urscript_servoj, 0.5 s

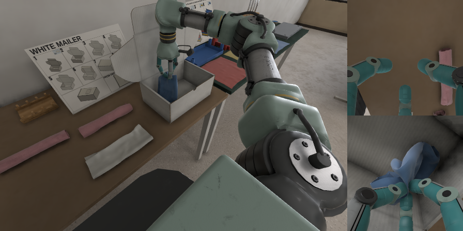R joints 101 56 -97 78 133 -115 -33, 537 -430 151, 0 0 -100, -4 100 0, 5, tips 0 -5 145, 11 8 147, -10 8 147. L joints 105 54 -91 109 -131 120 33, 495 312 200, 17 10 -98, 92 33 20, 40, tips 0 28 147, 25 -14 146, -25 -14 147. Torso joints 304. Base. Head -42 48. Camera 84 -53 537, 49 -45 -75, -67 -74 0
servoj([1.7652, 0.9843, -1.6886, 1.3638, 2.3291, -2.0010, -0.5688]) # right
rq_move(246) # right
set_thumb([0.000, -0.005, 0.145]) # right
set_index([0.011, 0.008, 0.147]) # right
set_middle([-0.010, 0.008, 0.147]) # right
servoj([1.8278, 0.9500, -1.5810, 1.9009, -2.2802, 2.0893, 0.5729]) # left
rq_move(183) # left
set_thumb([0.000, 0.028, 0.147]) # left
set_index([0.025, -0.014, 0.146]) # left
set_middle([-0.025, -0.014, 0.147]) # left
set_torso([0.304])
set_base([0.000, 0.000, 0.0000])
set_head([-0.7306, 0.8390])

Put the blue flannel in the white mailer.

servoj([1.6965, 1.0107, -1.6621, 1.3134, 2.2672, -1.9517, -0.6701]) # right
rq_move(253) # right
set_thumb([0.000, -0.001, 0.143]) # right
set_index([0.011, 0.007, 0.147]) # right
set_middle([-0.011, 0.006, 0.147]) # right
rq_move(182) # left
set_middle([-0.025, -0.015, 0.146]) # left
set_base([0.000, 0.000, -0.0001])
